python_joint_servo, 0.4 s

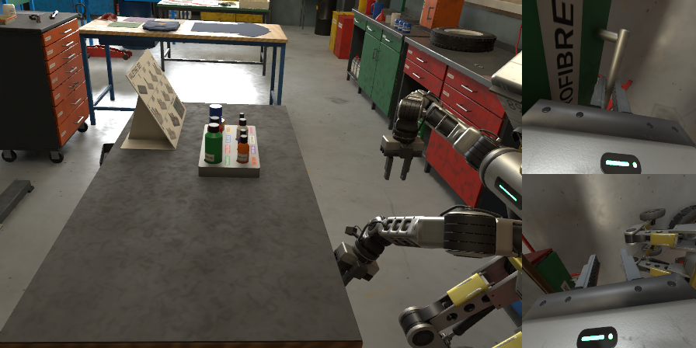R joints 121 72 -96 133 -67 101 -26, 291 -257 884, 0 -1 -100, -100 1 0, 40. L joints 100 6 -125 92 65 -56 10, 508 3 678, 49 0 -87, -87 1 -49, 13. Torso joints 222. Base. Camera 803 892 1474, -8 -89 -46, -100 6 6
right.servo_j([2.111, 1.252, -1.669, 2.324, -1.165, 1.759, -0.461])
right.gripper.move(0.040)
left.servo_j([1.747, 0.105, -2.181, 1.610, 1.136, -0.979, 0.168])
left.gripper.move(0.013)
torso.move(0.222)
base.move(0.000, 0.000, 0.000)

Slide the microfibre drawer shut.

right.servo_j([2.109, 1.250, -1.670, 2.320, -1.166, 1.759, -0.463])
left.servo_j([1.739, 0.100, -2.185, 1.578, 1.108, -0.965, 0.165])
left.gripper.move(0.000)
